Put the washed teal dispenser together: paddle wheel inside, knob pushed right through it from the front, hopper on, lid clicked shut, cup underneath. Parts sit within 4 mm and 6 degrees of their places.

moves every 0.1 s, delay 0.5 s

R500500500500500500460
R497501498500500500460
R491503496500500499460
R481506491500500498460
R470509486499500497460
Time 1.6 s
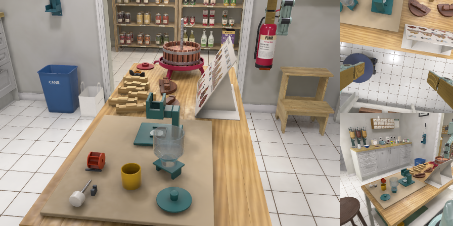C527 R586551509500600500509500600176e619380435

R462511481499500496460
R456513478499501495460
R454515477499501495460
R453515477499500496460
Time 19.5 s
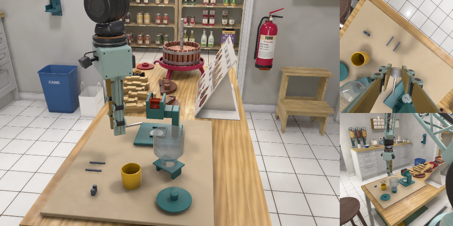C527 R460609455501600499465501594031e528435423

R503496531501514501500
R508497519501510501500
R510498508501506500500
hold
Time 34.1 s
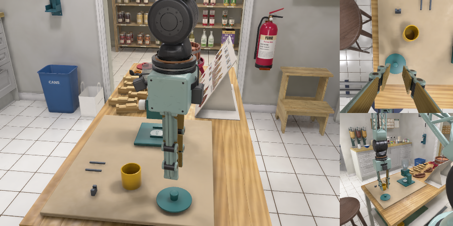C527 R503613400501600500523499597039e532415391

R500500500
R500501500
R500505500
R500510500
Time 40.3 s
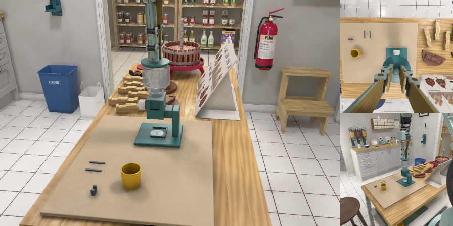C527 R488565481501600500523500597020e560404427

hold
R500512500
R500506500
R500501500
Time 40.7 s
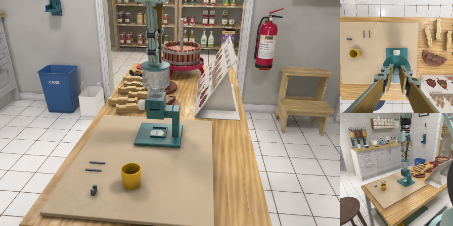C527 R488567481500600500523500597020e559405428

R500496500
R500495500
hold
hold
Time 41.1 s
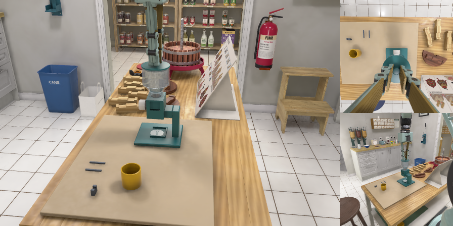C527 R489567481500600500523500597020e560405428

hold
hold
R500501500
R500503500500500500517
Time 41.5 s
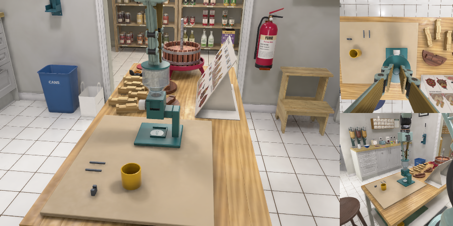C527 R489566481500600500523500597020e560404427

hold
hold
hold
hold
hold
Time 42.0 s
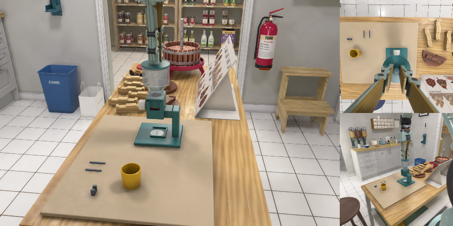C527 R489566481500600500523500597020e560405428

hold
R500495500
R500487500
R500476499500498498500
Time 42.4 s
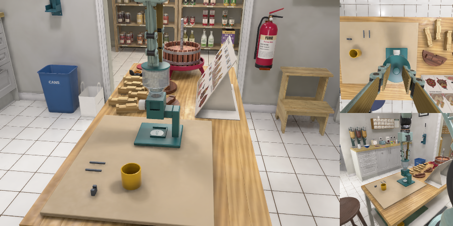C527 R488566481500600500523500597037e560405428

R499471496499496496500
R495475489499495493500
R493484480498494491538
R488499469498492489500
R487511462498490487500
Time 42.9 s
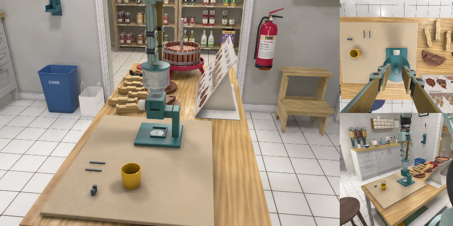C527 R489563481500600500523500597037e561402426

R485521457499489485500
R485526457499488485500
R486528459500488485500
R487529460500489485500
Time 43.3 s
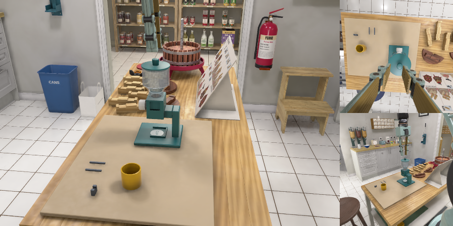C527 R487554475510599498515500599037e557403421

R486531461501489485500
R487532462501489485500
R488532463502489486500
R488533464503489486500
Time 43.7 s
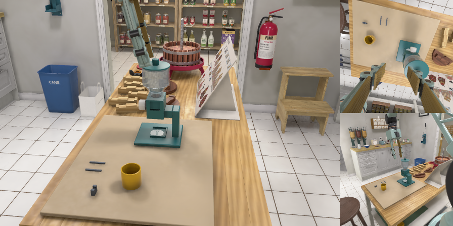C527 R481562457530595500499500600075e540415413

R488533464504488486500
R487535464504488486500
R488536465505489486500
R489537468505489487500
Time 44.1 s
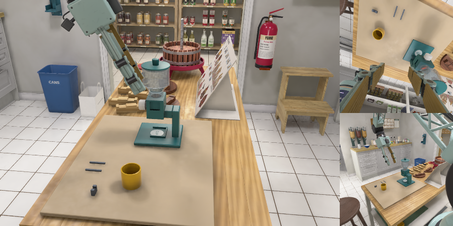C527 R475575441549587509483500598075e521433402

R490539470506488487500
R491540472506488488500
R493540478507489489500
R495535485506491490500
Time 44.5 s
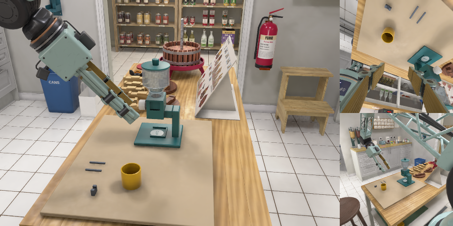C527 R470589426563574522466500594075e505455387

R498527492504493493500
R499518497503495496500
R501507500
hold
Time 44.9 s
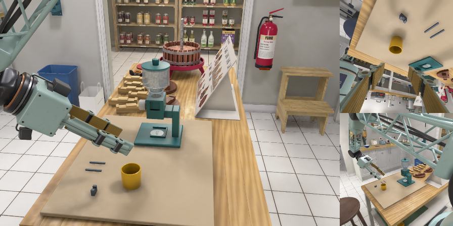C527 R466605413571559539452501587075e494481371

hold
hold
R501504501
R503509502
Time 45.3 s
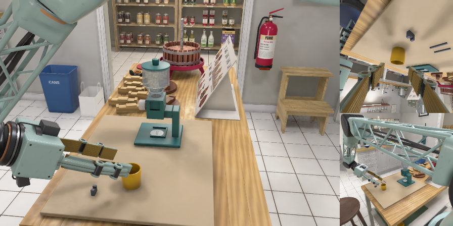C527 R465615410572549549444500583075e491494366

R506516504
R508520506
R509522506
R508520506
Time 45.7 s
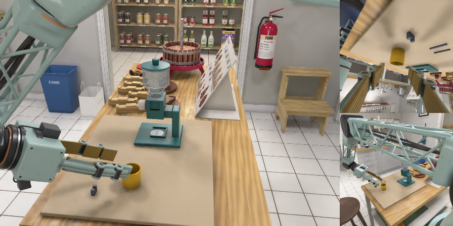C527 R465615410572550549444500583075e491494366

R506516504
R504511503
R502506501
hold
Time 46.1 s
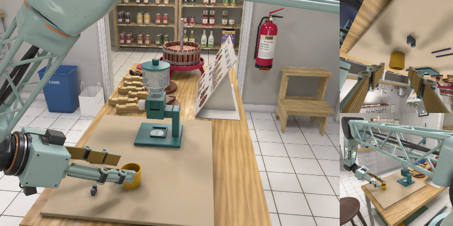C527 R468622412572549549444500583075e491498367

hold
R500499500500500501475
hold
hold
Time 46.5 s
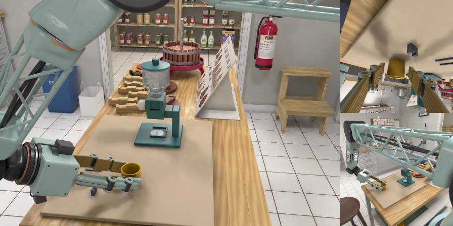C527 R470628414572549549444500583075e490501368

hold
hold
hold
hold
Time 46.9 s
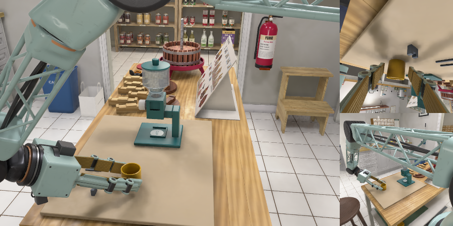C527 R470629414572550549444499583075e491500368

hold
R499495500
R499490503
R498487513
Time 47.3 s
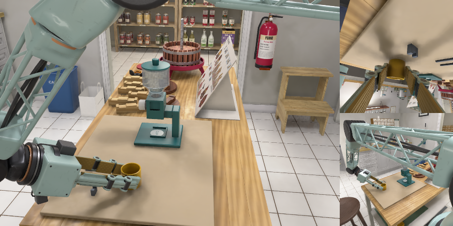C527 R470628414571550549444499583052e491500368

R496487525
R494488538
R493488546
R492491551
R492493551
R492495552
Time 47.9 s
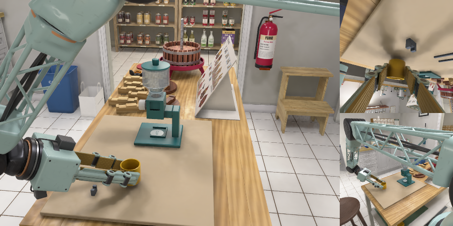C527 R470624418571550549444499583052e491497372

R492496552
R493497553
R496498553
R501501552
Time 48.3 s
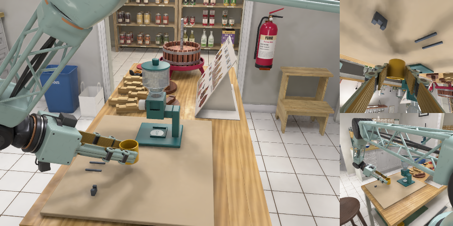C527 R466620437572551548445500583052e493499385

R506504549
R513508539
R518512526
R518511513
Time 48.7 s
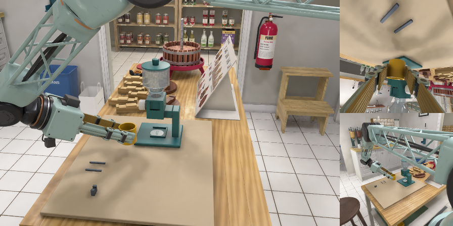C527 R463618459572551547445501584052e495506399

R513509504
R507505499
hold
hold
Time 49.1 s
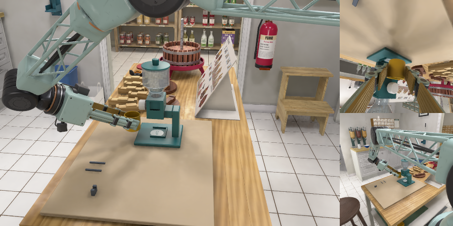C527 R467620477572550547445500584052e497508409

hold
R504501499
R510501499
R516502499
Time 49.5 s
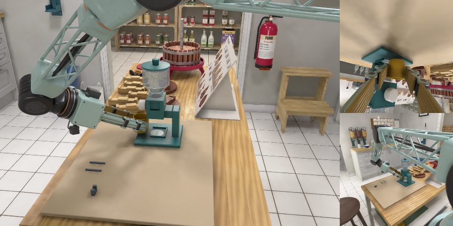C527 R472623479572550549444499583052e498506410

R519502498
R522502497
R521500497
R516502498
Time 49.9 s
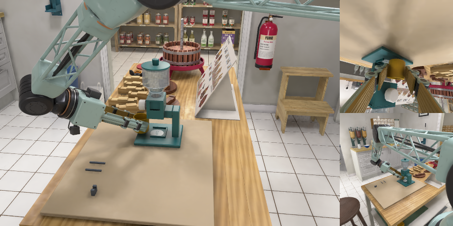C527 R473623479572550549444500583052e498504410

R510503499
R505503500
hold
hold
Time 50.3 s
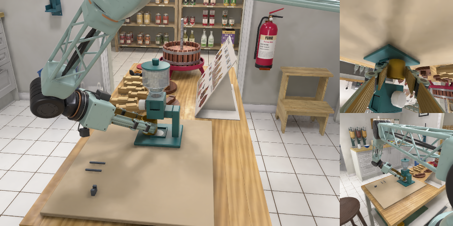C527 R481624478571550550443499582052e499496410

hold
R500500500500500500514
hold
hold
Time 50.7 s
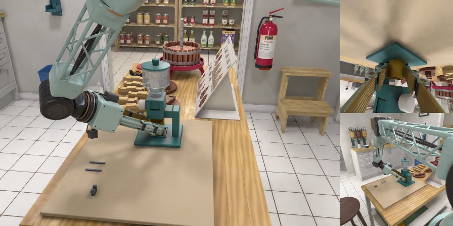C527 R485625478571550549444499583052e500495411

hold
hold
hold
R497499498
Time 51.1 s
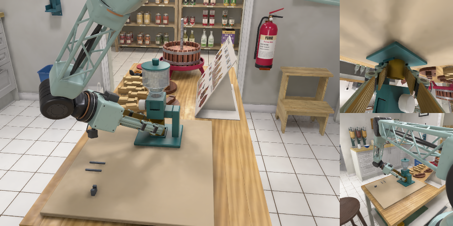C527 R485625478571550549444499583053e500495411

R492498495
R484496490
R478494486
R473490482
R469486479
